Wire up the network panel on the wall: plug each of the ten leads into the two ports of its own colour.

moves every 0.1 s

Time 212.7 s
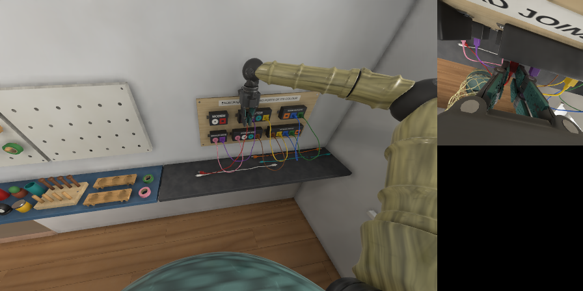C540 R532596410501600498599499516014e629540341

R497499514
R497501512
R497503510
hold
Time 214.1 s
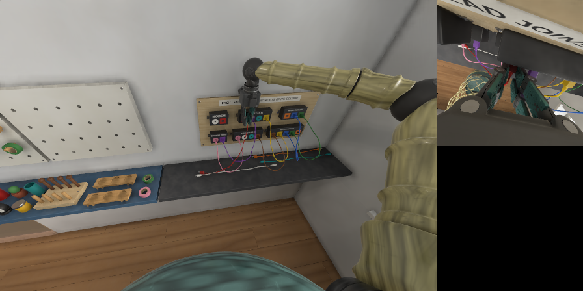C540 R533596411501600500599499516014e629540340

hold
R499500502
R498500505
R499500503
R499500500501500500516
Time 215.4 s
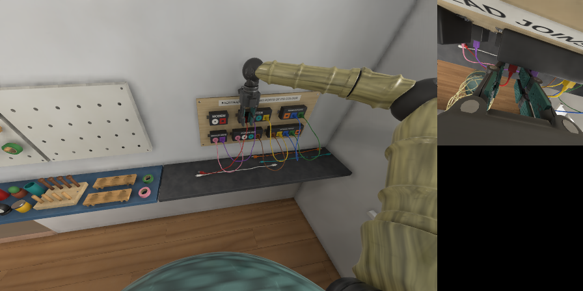C540 R532596411501600500599499516030e629540340

R497481490500499500500
R492478479500494500500e503493495
R485482469500489500500e503496496
R477495463500486500500e500497499
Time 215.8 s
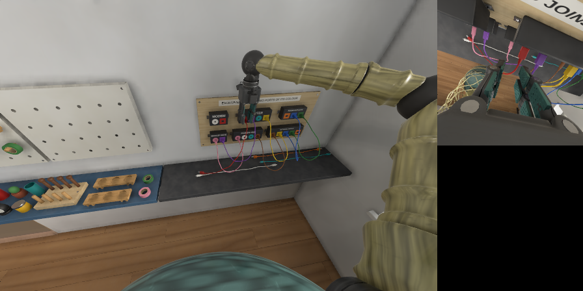C540 R529588402501600500597499524030e630537338

R471509461500485500500e496500503
R469522467499485500500e492504508
R470531475499485500500e488509513
R470538480499483501500e487512515
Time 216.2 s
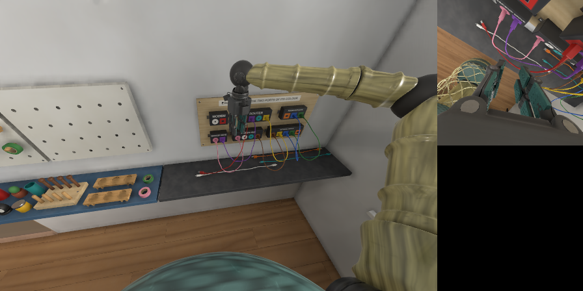C540 R517596388501600501589499545030e627539341

R470541482499482501500e484514517
R470542484500483500500e482515518
R469544484500483500500e480517519
R470545486500484501500e478518519
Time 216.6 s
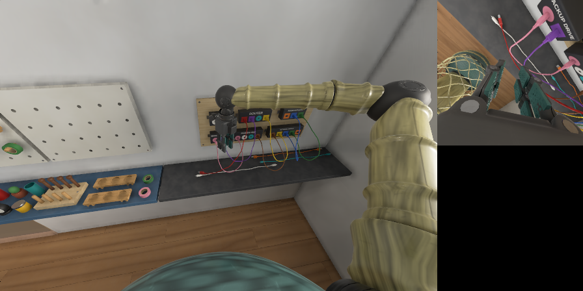C540 R504615381501600500574499567030e619545349

R471545487500485501500e477519519
R471547489500485500500e474521520
R471548491500484500500e474523519
R473546495500483501500e474523517
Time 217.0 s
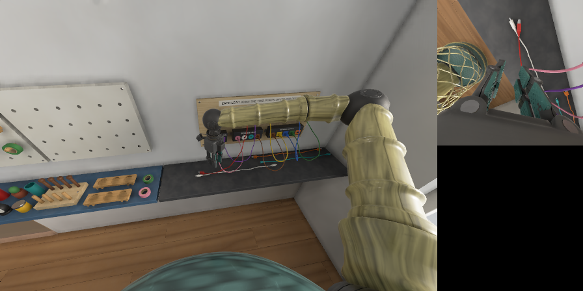C540 R493633376501600500559500581030e607554357

R475546499500482501503e473524516
R477545505500485501500e476524514
R479545512500489501505e475527513
R485540524500494500500e480523510
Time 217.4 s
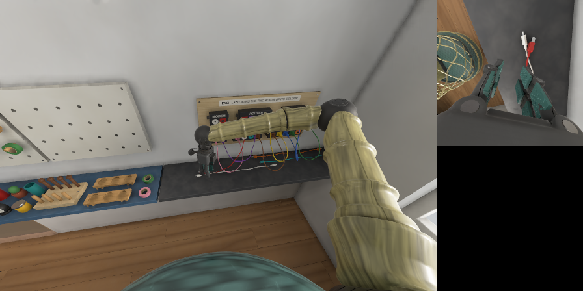C540 R481655378500600499536501593038e596564364

R490536532501497500500e483523508
R496524532501499501500
R500513526
R502505514
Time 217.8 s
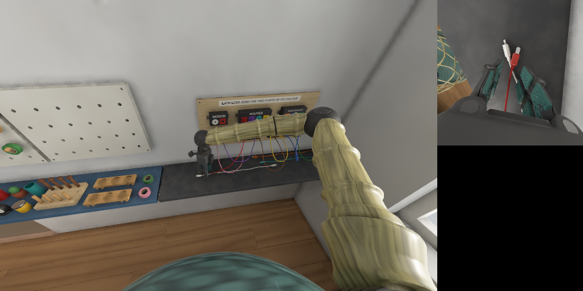C540 R478667390500600499533501594038e590572366

R501501505501500500503
hold
hold
hold
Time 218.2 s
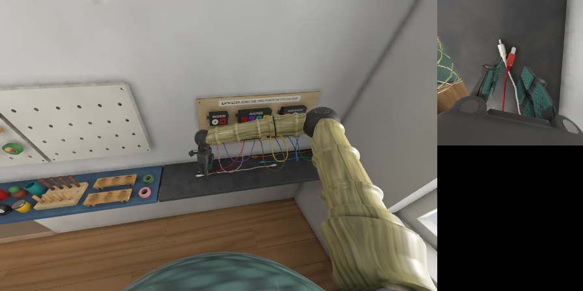C540 R479668391500600500533500594041e590572366

hold
R500499500
hold
hold
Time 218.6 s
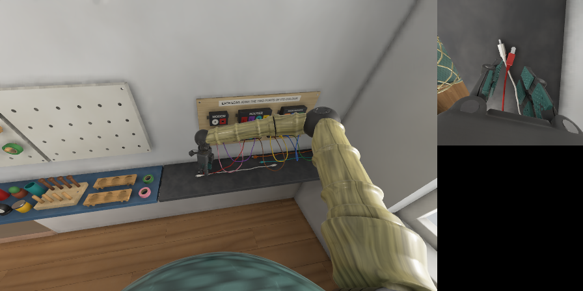C540 R479667391500600500533500594041e590572366

hold
hold
R505502498500497500494
R511503495500493500486
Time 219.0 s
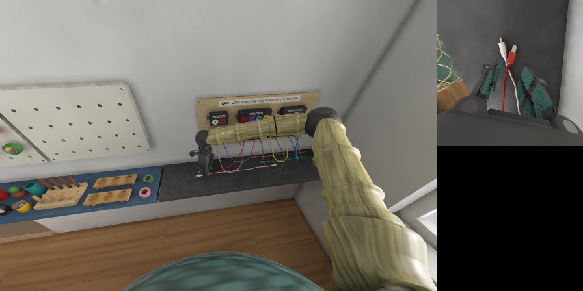C540 R480668390500600500530500595036e591572366

R516505493500490500500e515503495
R517507492500489500500e518504494
R512511494500493500500e512507496
R505512497
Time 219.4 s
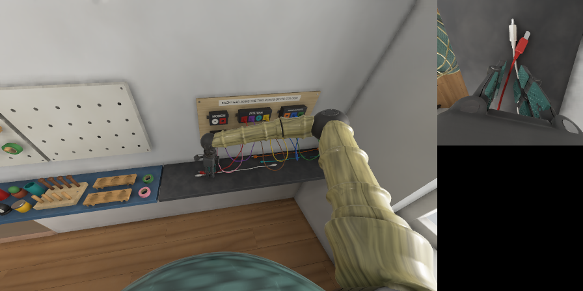C540 R486671388500600500519500598027e597573364

R501508499
hold
R500500500
R500500500500500500473
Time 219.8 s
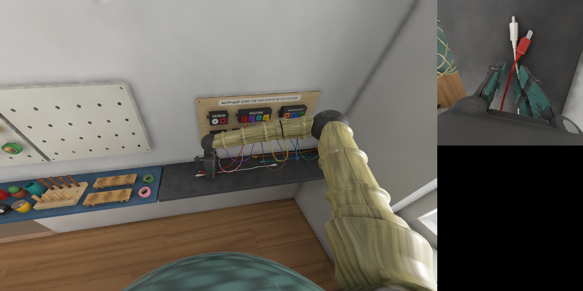C540 R486672388500600500519500598027e597574364

hold
hold
hold
hold
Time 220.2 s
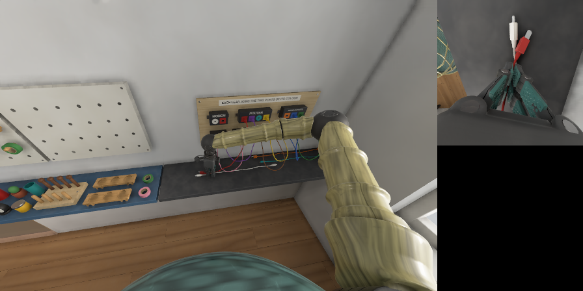C540 R486672388500600500519500598003e597574364

hold
hold
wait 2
R499494502500499500500
R498488505500497500500
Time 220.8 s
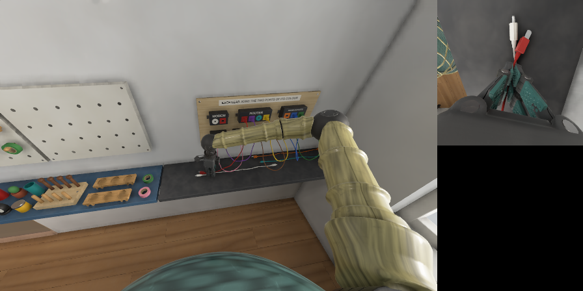C540 R486672388500600500519500598003e597573364

R496490514500492500500
R495496523500488500500e492500503
R495501525500488500500e490506504
R496503519500489500500e492505503
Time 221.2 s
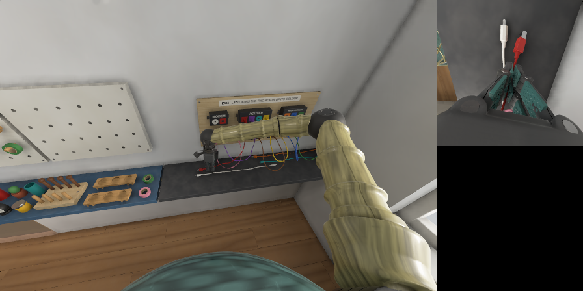C540 R485670396500600499504501600003e594574365

R498507511e494504502
R499510504500498500537e497505501
R500506501e497503501
R500502500e500501500
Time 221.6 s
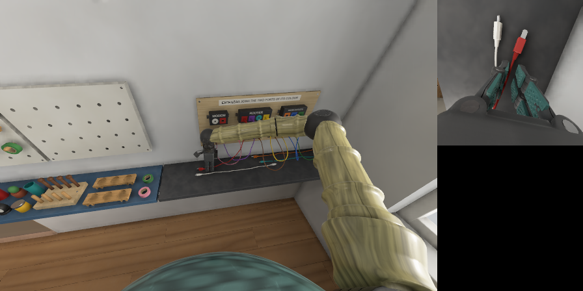C540 R484672399500600499498501600029e592574366

Re500500500
hold
hold
hold
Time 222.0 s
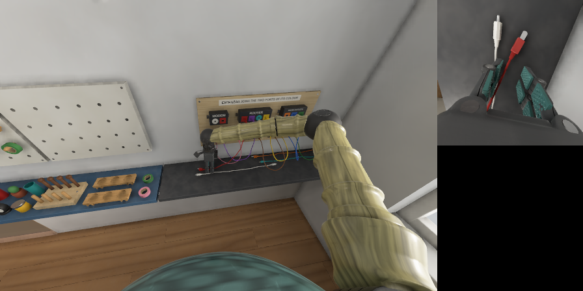C540 R484672399499600499498501600040e592574366

hold
hold
hold
hold
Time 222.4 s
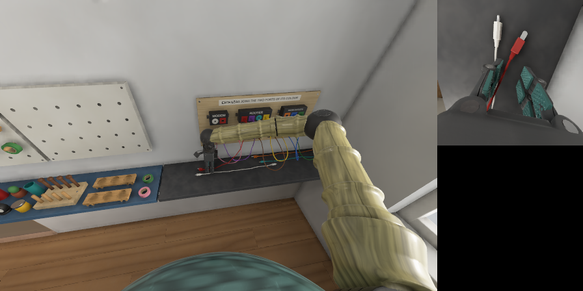C540 R484672399499600499498501600040e592574366

R496500499500503500497
R491499498500507500500
R485498497500511499495e488503504
R482498496500514499492
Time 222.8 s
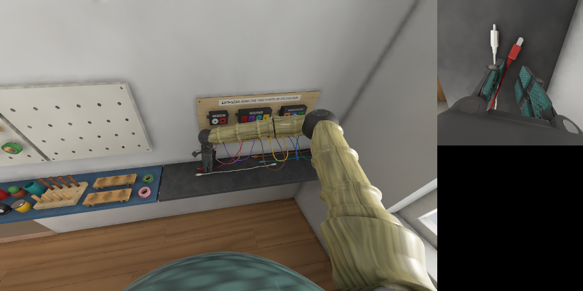C540 R482672399500600499505501600034e589575366

R484500496500513500500
R490500498500509500500
R495499499
R498499499
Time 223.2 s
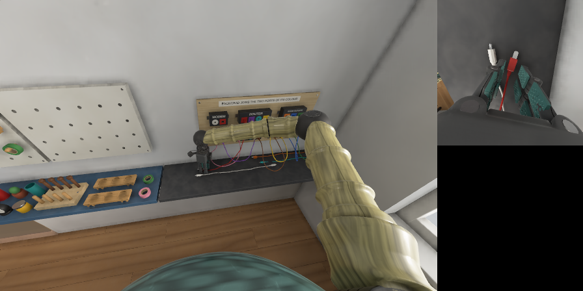C540 R476673398500600499521501598029e585576368

hold
hold
hold
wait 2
R501503499501501502497
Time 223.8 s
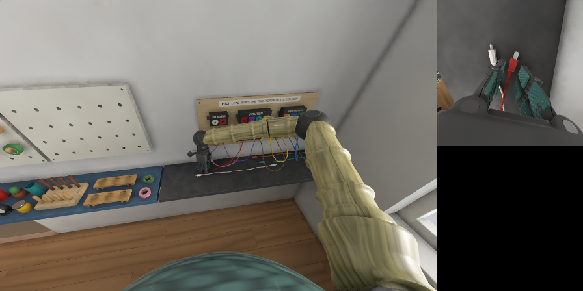C540 R475673397500600500521501598029e585576368

R501506499501502504493
R502507499501501505500
R501506498501501504500
R501504498
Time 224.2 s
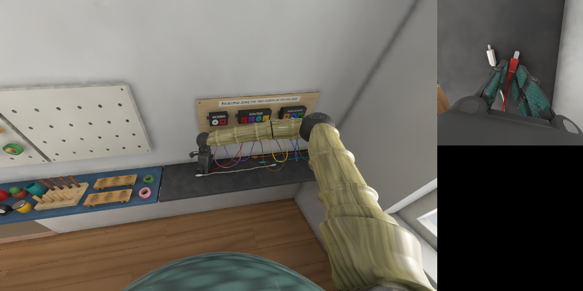C540 R476675397494600501523500597022e589577367

R501505499500500501500
R501505500500500501478
hold
hold
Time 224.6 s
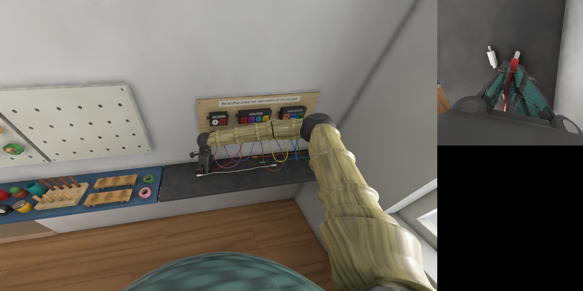C540 R476675397493600501524501597012e590578367

hold
hold
hold
R501503500
R502494498e503500499
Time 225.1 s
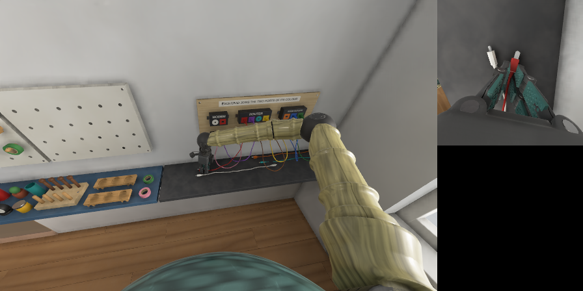C540 R476675397493600501524501597012e590578367

R503485494501500499500
R503480490503501499500
R502481487506501498500
R502488487511503496500e500484499
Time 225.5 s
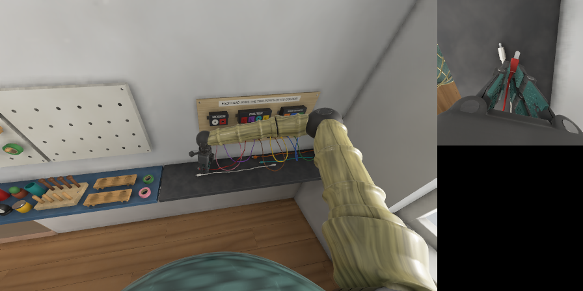C540 R478667392495600508525493597012e592572366

R502494487515504494500e493483501
R501496487517505493500e488484503
R502495486518505493500e483486504
R503495484517505494500
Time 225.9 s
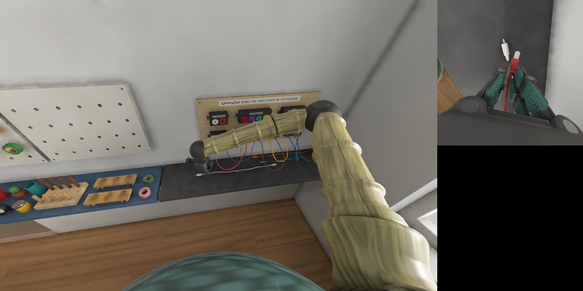C540 R479665386505594533530467589012e588566366

R504492484517505494500
R503487485516507492500
R503484485515509491500e468487505
R504481485514510491500e466488504
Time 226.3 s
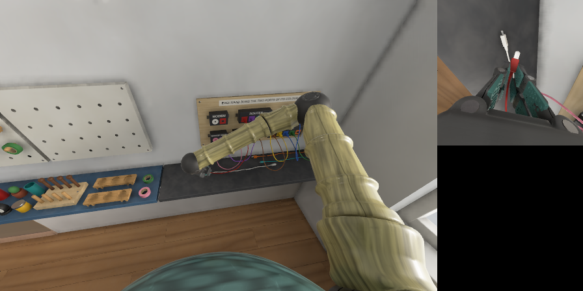C540 R481658380519582554534443575012e578559368

R505479485513511491500e467487504
R505476486513511491500e462479502
R505473486513512490500e451461497
R506471488513512490500e445448491
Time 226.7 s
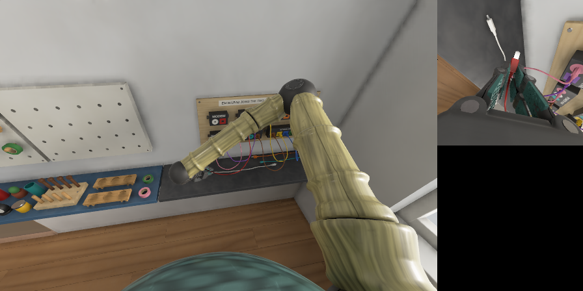C540 R483648374538567564537425556012e561549368

R507469491512512490500e445444485
R510468496512513490500e447444479
R511467500511513490500e449445474
R512465503510512488500e450447470
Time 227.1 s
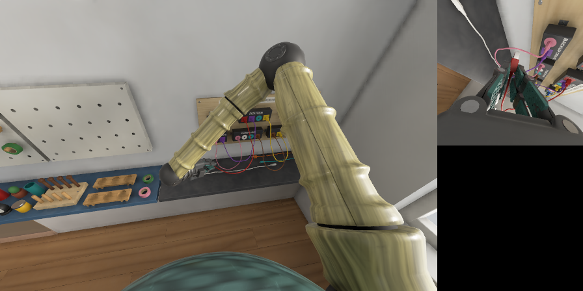C540 R487636373555550567534414537012e539525359

R513464507509512487500e451450466
R515464511509513487500e449451459
R516462515509513487500e445452452
R516459518509512487500e454463458
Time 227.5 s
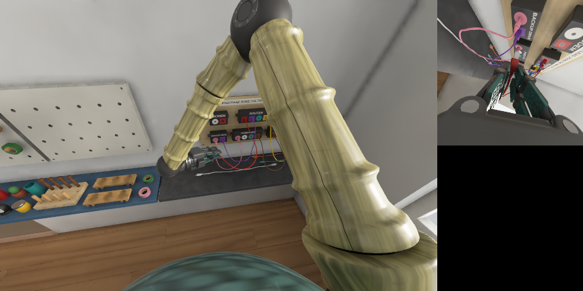C540 R493620377574528561521404519012e518504342

R517459520509512487500
R518462522508512487500
R516466523508511488500e489497492
R510474523506508491500e494501497
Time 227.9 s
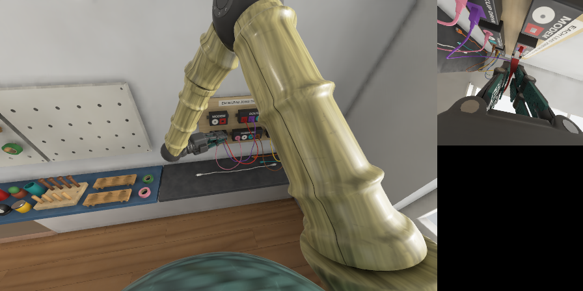C540 R501602388587504548504400502012e509497334

R506483524504505495500e497503501
R504492525e499505504
R502497523500500499500e501505505
R500500513e501504504
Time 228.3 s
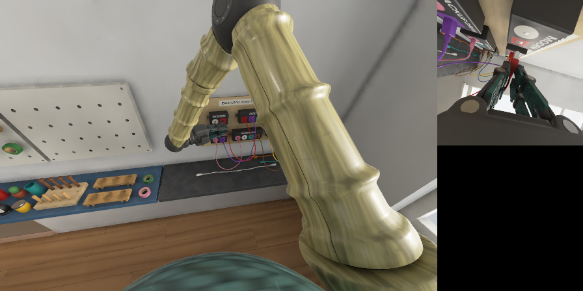C540 R502599398589500546500400500012e509499335

hold
hold
hold
hold
